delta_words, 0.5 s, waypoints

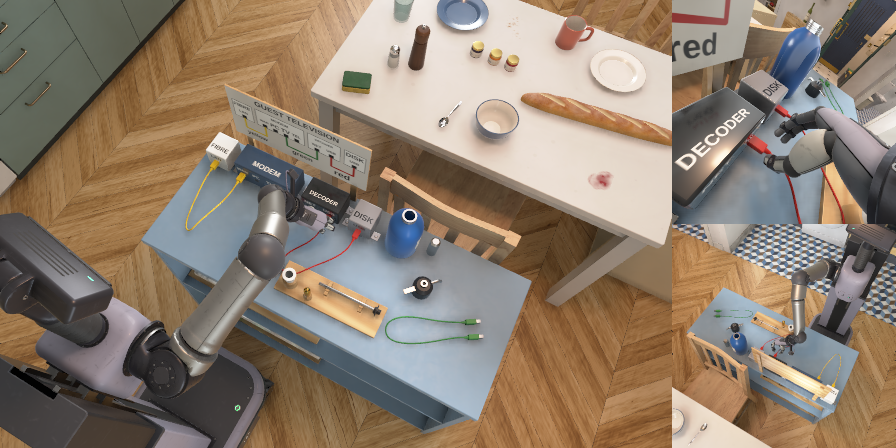R -23 1284 607, 16 94 29, 89 0 -46, 27, tips 12 20 104, 20 59 105, 5 59 105, -8 34 55. Base. Camera 1352, 1 91 42, 100 -1 0

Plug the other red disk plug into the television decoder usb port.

R right 12 down 29 away 12 tipnear 11 tipleft 6 close 1t500500500i500500500m500500500r500500500 B500500500
